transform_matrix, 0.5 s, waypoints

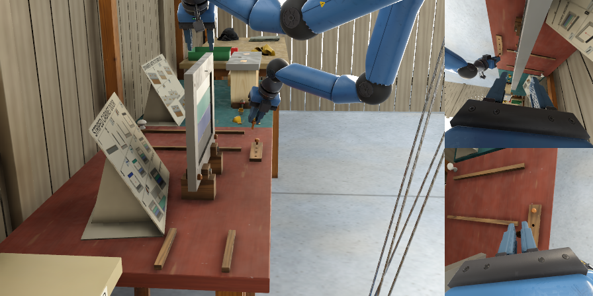R 471 -557 125, 34 -47 -81, -94 -25 -25, 15. L 612 -263 407, 0 -58 -82, 100 -1 1, 48. Base. Camera 431 1147 555, 8 -95 -30, -100 -8 -1
right matrix: 0.091 -0.935 0.342 0.471 -0.844 -0.254 -0.472 -0.557 0.528 -0.246 -0.813 0.125; gripper: 0.015
left matrix: 0.009 1.000 0.002 0.612 0.817 -0.006 -0.577 -0.263 -0.577 0.007 -0.817 0.407; gripper: 0.048
base: 0.000 0.000 0.000

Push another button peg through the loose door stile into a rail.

right matrix: -0.407 -0.788 0.462 0.483 -0.911 0.318 -0.261 -0.517 0.059 -0.527 -0.848 0.201; gripper: 0.000
left matrix: 0.009 1.000 0.002 0.612 0.817 -0.006 -0.577 -0.263 -0.576 0.006 -0.817 0.406
